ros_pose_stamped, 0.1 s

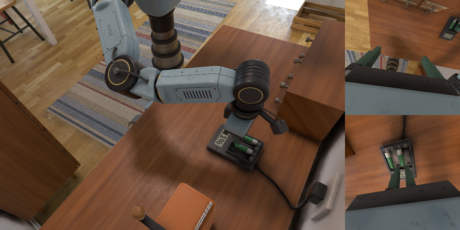R 529 -368 82, -1 0 -100, 1 -100 0, 15. L 421 -32 340, 0 0 -100, 0 -100 0, 110. Camera 620 -714 640, -41 45 -79, 82 56 -11
right_pose: {position: {x: 0.5290, y: -0.3678, z: 0.0822}, orientation: {x: -1.000, y: -0.004, z: 0.003, w: 0.002}}
right_gripper: {position: 0.0148}
left_pose: {position: {x: 0.4208, y: -0.0317, z: 0.3398}, orientation: {x: 1.000, y: 0.001, z: 0.000, w: 0.000}}
left_gripper: {position: 0.1100}

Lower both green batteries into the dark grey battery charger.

right_pose: {position: {x: 0.5109, y: -0.3656, z: 0.1241}, orientation: {x: -1.000, y: -0.004, z: 0.003, w: 0.002}}
right_gripper: {position: 0.0548}
left_pose: {position: {x: 0.4206, y: -0.0317, z: 0.3400}, orientation: {x: 1.000, y: 0.001, z: 0.000, w: 0.000}}
